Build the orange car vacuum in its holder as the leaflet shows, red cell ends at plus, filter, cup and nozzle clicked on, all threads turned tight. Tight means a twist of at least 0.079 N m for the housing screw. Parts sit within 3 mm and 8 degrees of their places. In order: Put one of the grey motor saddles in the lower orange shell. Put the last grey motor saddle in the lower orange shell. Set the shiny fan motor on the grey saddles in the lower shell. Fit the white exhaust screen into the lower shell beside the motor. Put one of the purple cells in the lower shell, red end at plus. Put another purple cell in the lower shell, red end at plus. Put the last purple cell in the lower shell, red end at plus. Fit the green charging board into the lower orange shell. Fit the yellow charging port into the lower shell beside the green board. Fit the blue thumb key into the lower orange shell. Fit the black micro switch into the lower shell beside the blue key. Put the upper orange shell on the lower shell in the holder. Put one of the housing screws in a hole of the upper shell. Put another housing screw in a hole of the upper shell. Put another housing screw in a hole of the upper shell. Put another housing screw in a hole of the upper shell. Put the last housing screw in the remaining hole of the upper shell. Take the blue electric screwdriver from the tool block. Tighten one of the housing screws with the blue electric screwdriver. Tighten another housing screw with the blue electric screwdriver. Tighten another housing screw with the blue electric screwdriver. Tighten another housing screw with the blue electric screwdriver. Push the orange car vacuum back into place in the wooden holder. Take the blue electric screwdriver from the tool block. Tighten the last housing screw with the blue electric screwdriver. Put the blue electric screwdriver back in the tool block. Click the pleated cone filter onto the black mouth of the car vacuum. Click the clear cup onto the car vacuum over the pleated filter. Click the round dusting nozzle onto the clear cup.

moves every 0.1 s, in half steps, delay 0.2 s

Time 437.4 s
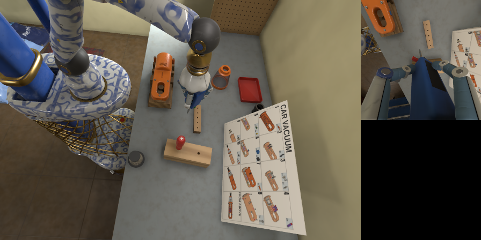C564 R524635335502600500566499425035t500480644i529518646m478508643e447561364

R538522411498548500500t502516492m541494474
R539526415498546500500t502516492
R531530434498536498500t502516492i452478463m541494475
R518532462498522498500t502516492
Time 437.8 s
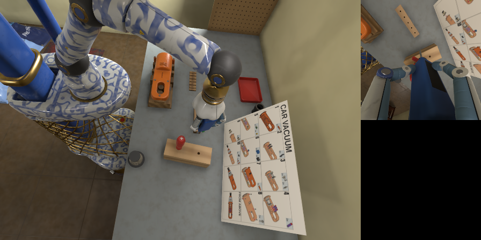C564 R533639315499600499534499406035t500480644i528518646m478508644e461571354

R508522485498510498500t502516492
R503512494t502516492
Rt502516492
R500498500t502516491i452478462
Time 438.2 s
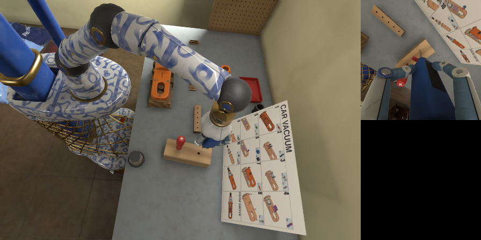C564 R538646305499600498515498401035t500480644i528518646m478508644e469579348

Rt502516491m541495475
Rt502516491
Rt502516492i452478463
Rt502516492
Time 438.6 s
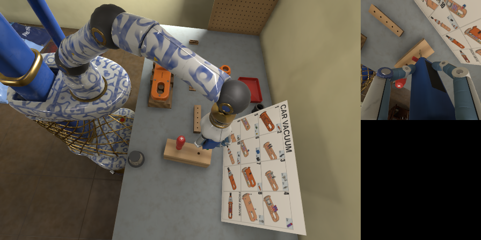C564 R538647305499600498515498401035t500480644i528518646m478508644e469579348

Rt502516492
R498498502496506500500t502516492
R494500503492514503500t502516492
R492502505492520505500t502516492m541495476
R492502503491522505500t502516492i453477463
R494502503490522503500t502517492
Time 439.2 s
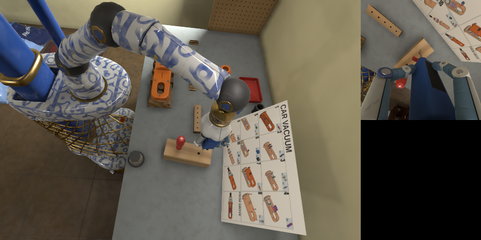C564 R538647305498600495510495401035t500480644i528518646m478508644e469578350

R494502505490520503500t502517492i452477462
R494506503492514503500t502517492
R498510502496506502500t502517491
R498516500t502517491
